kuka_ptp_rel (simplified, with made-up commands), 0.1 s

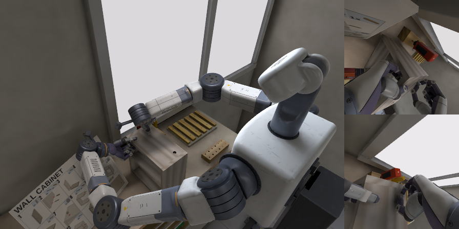R joints 87 -8 -99 66 58 -107 95, 570 46 263, -17 -30 -94, 87 -50 0, 3, tips 18 33 106, 18 58 108, 6 45 63, -10 43 56, -22 41 51. L joints 48 35 -47 62 119 -87 83, 568 133 249, -27 -94 20, -3 22 98, 11, tips 16 -32 124, 24 -58 125, 6 -57 125, -10 -43 56, -22 -41 51. Torso joints 918. Base. Camera -71 545 1031, 54 -55 -64, -69 -73 4

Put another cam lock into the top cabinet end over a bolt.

R: PTP_REL {A1 -0.08, A2 -0.01, A3 -0.03, A4 0.04, A5 -0.03, A6 0.01, A7 0.09}
R: GRIP(0.3)
L: GRIP(0.0)
